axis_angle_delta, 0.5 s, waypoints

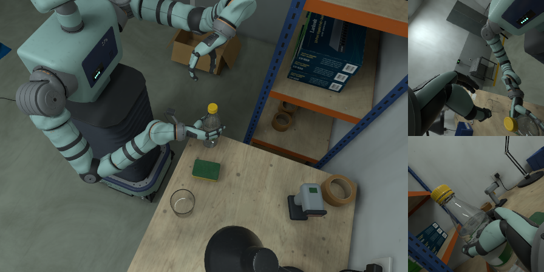R 538 -29 132, 46 89 -6, 89 -46 0, 45, tips 11 11 105, 17 76 107, 3 61 106. L 480 -21 351, 12 -32 -94, 56 80 -20, 47, tips 13 -9 105, 18 -69 105, 4 -70 105. Camera 656 -521 954, -15 45 -88, 93 36 3

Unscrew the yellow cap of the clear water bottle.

right position: -1.8 -2.7 3.6; rotation: -0.89 -0.45 -0.12 13.3; gripper: 3.0; thumb: 0.4 2.6 -0.3; index: -0.1 -1.5 0.1; middle: 0.1 -1.4 -0.5
left position: 0.5 -1.4 -4.0; rotation: -0.61 0.32 0.73 0.7; gripper: 4.7; thumb: 0.0 0.0 0.0; index: 0.0 0.0 0.0; middle: 0.0 0.0 0.0
